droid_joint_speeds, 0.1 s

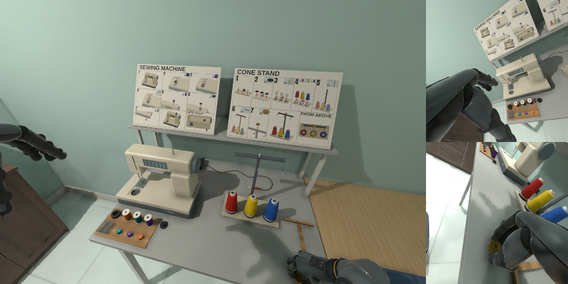R joints -34 55 -9 123 61 -40 -33, 333 -318 16, -1 -1 -100, 72 69 -1, 20, tips 17 29 123, 25 67 124, 6 64 124, -13 40 65. L joints -9 83 58 127 -87 99 -145, 359 299 518, 6 -4 -100, -100 -7 -5, 96, tips 17 13 122, 29 -106 123, 6 -107 125, -18 -107 121. Torso joints 735. Base. Head -3 34. Camera 139 -5 729, 83 -4 -56, -5 -100 0

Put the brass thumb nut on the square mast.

[-0.08, 0.07, 0.11, 0.13, 0.02, -0.04, 0.07, 0.95, 0.000, 0.000, 0.000, 0.000, -0.009, -0.001, 0.000, -0.023, -0.004, 0.000, 0.001, -0.017, 0.00, -0.01, 0.00, 0.00, 0.00, 0.00, 0.00, 0.00, 0.000, 0.000, 0.000, 0.000, 0.000, 0.000, 0.000, 0.000, 0.000, 0.000, 0.000, 0.000, 0.001, 0.000, 0.000, 0.00, 0.00, 0.00]
